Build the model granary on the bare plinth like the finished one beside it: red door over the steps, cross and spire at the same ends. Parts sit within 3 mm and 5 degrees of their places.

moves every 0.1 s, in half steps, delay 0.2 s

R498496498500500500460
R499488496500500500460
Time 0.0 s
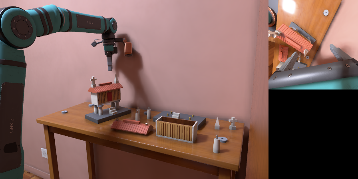C512 R466528534500600500492500600110

R503478493500502500460
R514474482500506500464
R529480467500514500500
R544502449500524500500
R559524436500534500500
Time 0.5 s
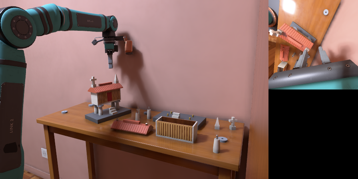C512 R468526533500600500494500600038

R564544429500542500500
R569554426500544498500
R567558425500546498500
R567560427500546498500
R564564431500546500500
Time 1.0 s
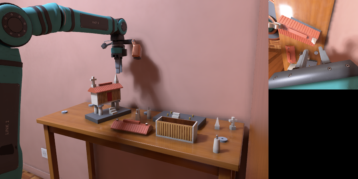C512 R481533519500600500521500598038

R564568433500546500500
R561574434498546498500
R557578437498546498500
R549584444498544498500
R539588454500538500500
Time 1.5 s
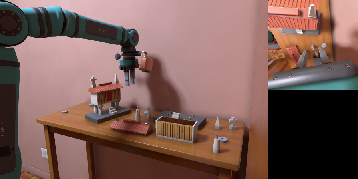C512 R495548505500600500553500585038

R529580467500528500500
R516564481500516500500
R506542491
R501526496500502498500
R498514498
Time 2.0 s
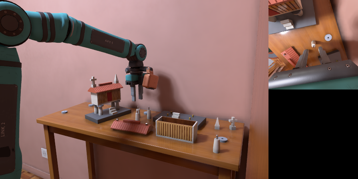C512 R502565497499600500571500571038

R498506498
hold
hold
hold
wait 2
R496496497
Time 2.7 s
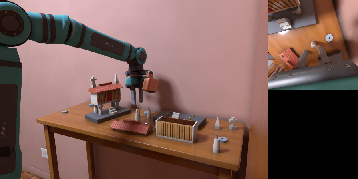C512 R503568497500600500571500570038

hold
hold
R498496498
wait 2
R500512500
R500530500
R500558500
R500572498
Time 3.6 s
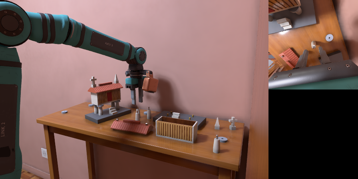C512 R502568497500600500571500570038

R500570498
R498556498
R498536498
R496522497
R498510500
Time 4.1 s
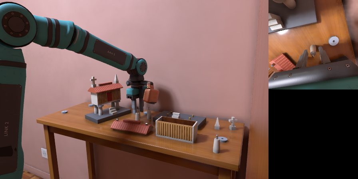C512 R503582497500600500571500570038

R498504500
hold
R498498498500500500462
hold
hold
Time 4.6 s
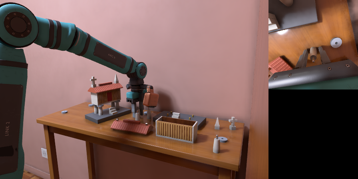C512 R503586497500600500571500570038

hold
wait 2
R498482498
R500464498
R505436497
R511416498
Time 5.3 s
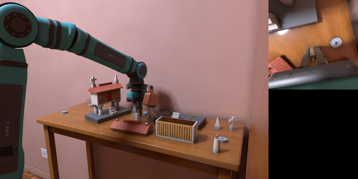C512 R503585497500600500571500570020

R523412496
R534418494
R550438493
R561454491
R575474490
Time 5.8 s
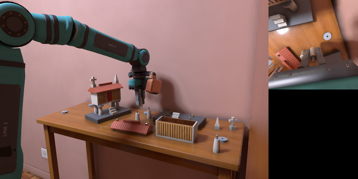C512 R507569497500600500571500570020

R588492488
R602510487
R610522486
R612530487
R604534487
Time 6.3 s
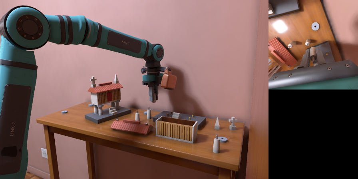C512 R525566495500600500571500570020

R578532488
R551530491
R522522494
R509516498
hold
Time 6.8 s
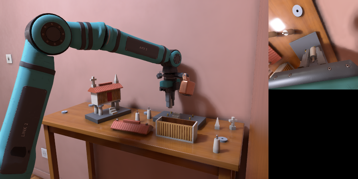C512 R543573493500600500571500570020

R498504500
hold
hold
hold
R498500498
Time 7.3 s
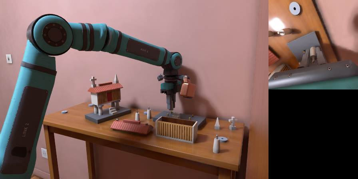C512 R544575493500600500571500570020

R500506500
R500512500
R500516500
R498516498
R498514498
R498510498
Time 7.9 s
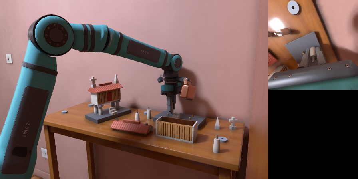C512 R544578493500600500571500570020

R498506498
hold
hold
hold
R498498500500500500511
hold
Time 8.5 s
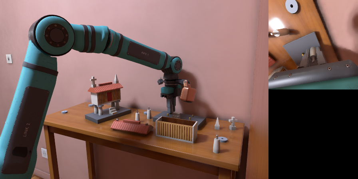C512 R544580493500600500571500570020

hold
hold
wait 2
R498480498
R498460498
R498428498
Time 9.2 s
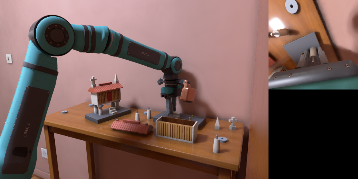C512 R544580493500600500571500570031

R496408497
R484410497500508500500
R470430498500516500500
R447460498500530500500
R431480499500538500506
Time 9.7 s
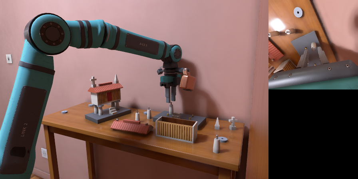C512 R543565493500600500573500569031

R419494499500544500500
R416504500500546500500
R417510499500548500500
R421514499500546500500
R433518498500534500500
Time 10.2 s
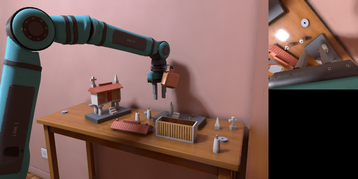C512 R528563493500600500590500544037

R447518498502522502500
R468518498
R484514499
R494508499500500500500
R498504498
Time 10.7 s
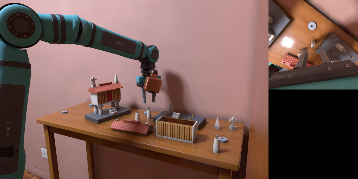C512 R516567493500600500597500525037

hold
R498498498
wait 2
R498514498
R500532498
R500558498
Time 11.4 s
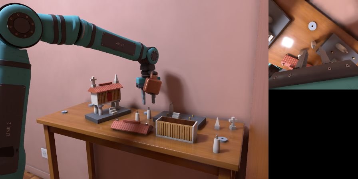C512 R516568493500600500597500525037

R500572498
R498570498
R498556498
R498536500
R498522500
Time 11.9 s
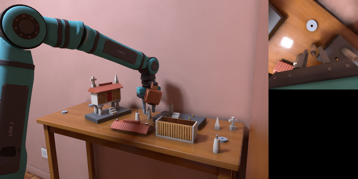C512 R516581493500600500597500525037

R498510500
R498504498
hold
R498498498500500500462
hold
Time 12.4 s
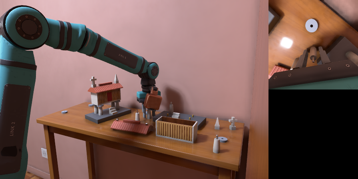C512 R516586493500600500597500525037

hold
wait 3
R498482498
R501466496500502500500
R512442492500506500500
R527432487500512500500
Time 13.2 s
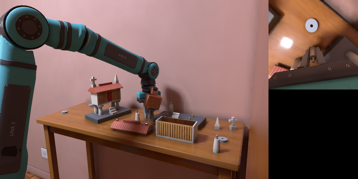C512 R516586493500600500597500525021

R551436479500516500500
R573450471500518500500
R588468464500520500500
R591484460500518498500
R573500469500514498500
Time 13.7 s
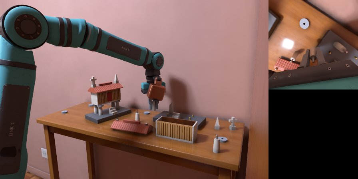C512 R524574490500600500599500517021

R546512480
R520516490
R507514495
R500508498
R498504498
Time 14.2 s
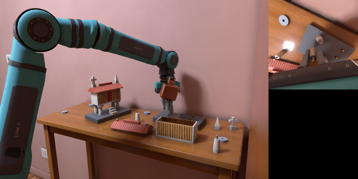C512 R538574485500600500600500508021

hold
hold
hold
R498502498
R500506498
R500512498
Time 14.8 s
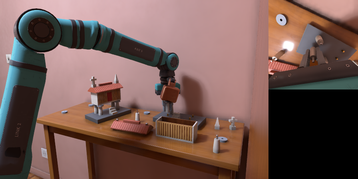C512 R538576485500600500600500508021

R500516498
R498516498
R498514498
R498510498
R498506498
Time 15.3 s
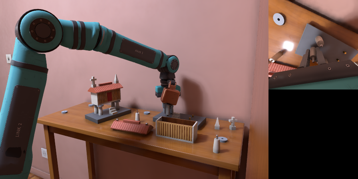C512 R539579485500600500600500508021

hold
hold
R498498498500500500511
hold
hold
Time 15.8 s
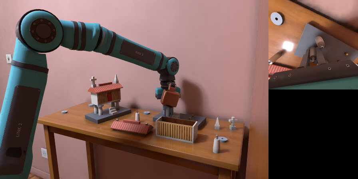C512 R539580485500600500600500508021

hold
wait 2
R498482500
R498464500
R498432500
R496410497
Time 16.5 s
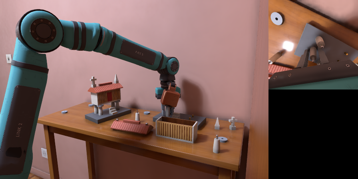C512 R539580485500600500600500508032

R487410495
R472428495500496500500
R440456493500492500500
R408476491500486500506
R382492488500484500500
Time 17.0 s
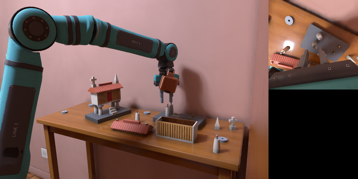C512 R536564484500600500600500509032

R374504486500482500500
R376512487500482500500
R386516489500484500500
R410518491502488502500
R440520493
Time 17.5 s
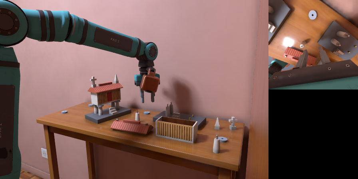C512 R512564482501600500598499521038

R469518494
R484514497
R494508497500500500500
hold
R498500498
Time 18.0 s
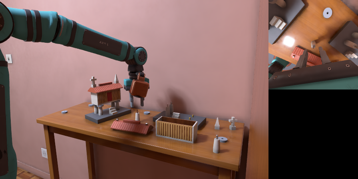C512 R502568481500600500597500525038

hold
hold
hold
R500512500
R500530500
R500556500
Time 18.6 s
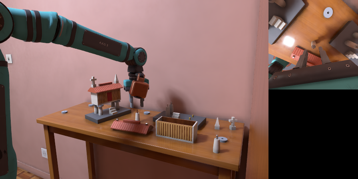C512 R501569481500600500597500525038

R498572500
R498570500
R498556498
R498536498
R496520497
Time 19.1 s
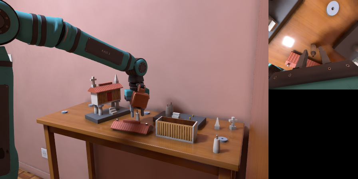C512 R502581482499600500597500525038

R496510497
R498504498
hold
hold
R498496500500500500462
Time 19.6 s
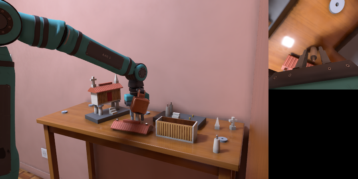C512 R501586481500600500597500525038

hold
hold
hold
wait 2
R498482498
R503464496500498500500
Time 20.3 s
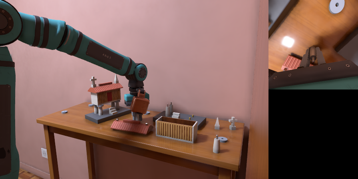C512 R501586481500600500597500525021

R514442492500496498500
R529432485500492500500
R554436474500490500500
R578448466500486500500
R600462464500482500500
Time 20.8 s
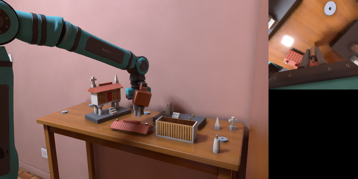C512 R505577480500600500596500528021

R616472469500480498500
R624480479500480498500
R629482488500482498500
R629484498500482498500
R629486504500480500500
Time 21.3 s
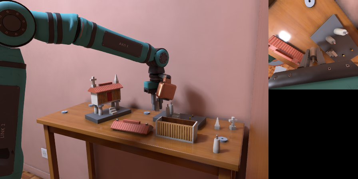C512 R527570474500600501591500541021

R629490508500480500500
R626496512500480498500
R612506511500484498500
R594518510500488498500
R562528506
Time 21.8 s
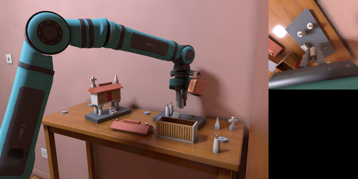C512 R555568476499600500585501553021

R535532500
R512526500
R502518498
R500510500
R498506498
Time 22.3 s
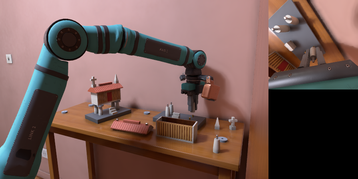C512 R566574477500600500582500557021

hold
hold
hold
R498500500
R500504500
R500512500
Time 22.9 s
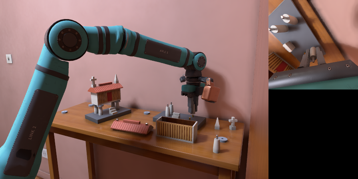C512 R567576477500600500582500557021

R500516498
R498516498
R498514498
R498508498
R498506498
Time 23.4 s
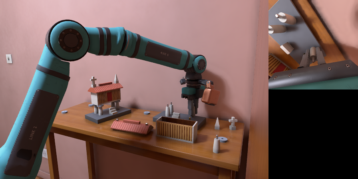C512 R567579477500600500582500557021

hold
hold
hold
R498498500500500500511
hold
hold
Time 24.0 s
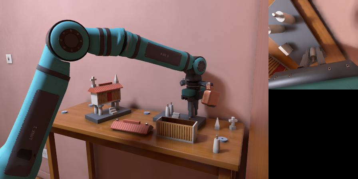C512 R567580477500600500582500557021

hold
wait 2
R498480498
R498458498
R498426498
R499408496
